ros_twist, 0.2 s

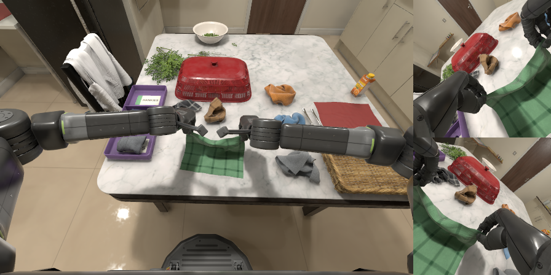R 472 -132 111, 10 -1 -99, 99 -3 10, 0, tips 16 42 123, 22 56 126, 5 57 125, -13 51 122, -27 52 110. L 501 63 110, 9 -2 -100, -95 31 -10, 0, tips 14 -45 121, 19 -57 125, 4 -54 123, -13 -52 122, -27 -53 109. Base. Head 0 52. Camera 79 0 641, 60 0 -80, 0 -100 0

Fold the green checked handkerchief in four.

right_twist: {linear: {x: 0.048, y: -0.011, z: -0.039}, angular: {x: 0.00, y: 0.00, z: 0.00}}
right_gripper: {position: 0.000}
right_thumb: {thumb_x: 0.000, thumb_y: 0.000, thumb_z: 0.000}
right_index: {index_x: 0.000, index_y: 0.000, index_z: 0.000}
right_middle: {middle_x: 0.000, middle_y: 0.000, middle_z: 0.000}
right_ring: {ring_x: 0.000, ring_y: 0.000, ring_z: 0.000}
right_little: {little_x: 0.000, little_y: 0.000, little_z: 0.000}
left_twist: {linear: {x: 0.058, y: -0.008, z: -0.038}, angular: {x: 0.00, y: 0.00, z: 0.00}}
left_gripper: {position: 0.000}
left_thumb: {thumb_x: 0.000, thumb_y: 0.000, thumb_z: 0.000}
left_index: {index_x: 0.000, index_y: 0.000, index_z: 0.000}
left_middle: {middle_x: 0.000, middle_y: 0.000, middle_z: 0.000}
left_ring: {ring_x: 0.000, ring_y: 0.000, ring_z: 0.000}
left_little: {little_x: 0.000, little_y: 0.000, little_z: 0.000}
cmd_vel: {linear: {x: 0.000, y: 0.000}, angular: {z: 0.00}}
head: {pan: 0.00, tilt: 0.00}
